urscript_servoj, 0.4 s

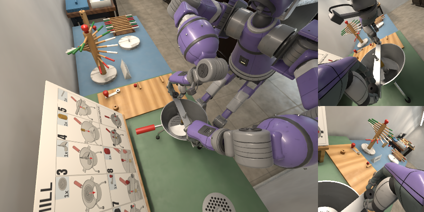R joints 146 5 -112 84 -79 109 -25, 518 -42 958, 1 0 -100, 8 -100 0, 22, tips 15 28 124, 24 64 125, 7 65 126, -10 43 56. L joints 121 39 -77 66 116 -82 -59, 601 157 959, 0 -1 -100, -6 100 -1, 22, tips 15 -27 124, 24 -65 125, 6 -64 125, -10 -43 56. Torso joints 336. Base. Camera 823 220 1448, -35 -44 -83, -78 63 0
servoj([2.5507, 0.0949, -1.9489, 1.4592, -1.3820, 1.8974, -0.4346]) # right
rq_move(197) # right
set_thumb([0.015, 0.028, 0.124]) # right
set_index([0.024, 0.064, 0.125]) # right
set_middle([0.007, 0.065, 0.126]) # right
set_ring([-0.010, 0.043, 0.056]) # right
servoj([2.1183, 0.6725, -1.3380, 1.1503, 2.0240, -1.4241, -1.0264]) # left
rq_move(197) # left
set_thumb([0.015, -0.027, 0.124]) # left
set_index([0.024, -0.065, 0.125]) # left
set_middle([0.006, -0.064, 0.125]) # left
set_ring([-0.010, -0.043, 0.056]) # left
set_torso([0.336])
set_base([0.000, 0.000, 0.0000])

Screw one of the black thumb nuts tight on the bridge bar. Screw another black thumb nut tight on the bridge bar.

servoj([2.5824, 0.1690, -1.9370, 1.6439, -1.5295, 1.7955, -0.6443]) # right
rq_move(175) # right
set_thumb([0.015, 0.022, 0.124]) # right
set_index([0.024, 0.068, 0.125]) # right
set_middle([0.006, 0.070, 0.126]) # right
servoj([2.1301, 0.7894, -1.3761, 1.3991, 1.8662, -1.2054, -0.5754]) # left
rq_move(175) # left
set_thumb([0.014, -0.023, 0.124]) # left
set_index([0.024, -0.070, 0.125]) # left
set_middle([0.006, -0.069, 0.125]) # left
